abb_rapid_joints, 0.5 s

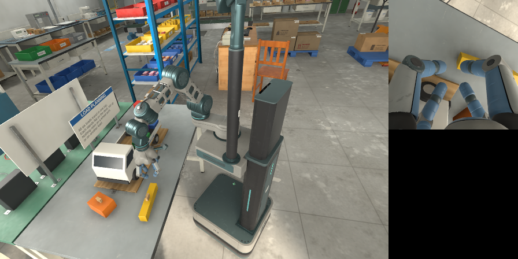R joints -10 -80 29 94 0 57 -6, 224 450 113, 0 1 -100, -10 100 1, 39, tips 0 -29 157, 30 0 157, 0 29 157, -29 0 157. Torso joints 574. Base. Camera -389 789 848, 53 -59 -61, -79 -61 -8
MoveAbsJ [-9.9,-79.9,28.9,93.6,-0.4,57.1,-5.6], vmax, fine, tool0;
g_MoveTo 38.9;
Set_thumb [0.0,-29.0,157.5];
Set_index [29.5,0.0,157.4];
Set_middle [0.0,28.9,157.0];
Set_ring [-29.4,0.0,157.4];
Set_torso [573.7];
Set_base [0.0,0.0,0.0];

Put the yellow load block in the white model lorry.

MoveAbsJ [-10.0,-79.7,29.1,93.3,-0.4,57.1,-5.6], vmax, fine, tool0;
g_MoveTo 39.3;
Set_thumb [0.0,-29.2,157.0];
Set_index [29.0,0.0,156.8];
Set_middle [0.0,29.5,156.7];
Set_ring [-29.6,0.0,157.5];
Set_base [48.6,3.0,7.5];
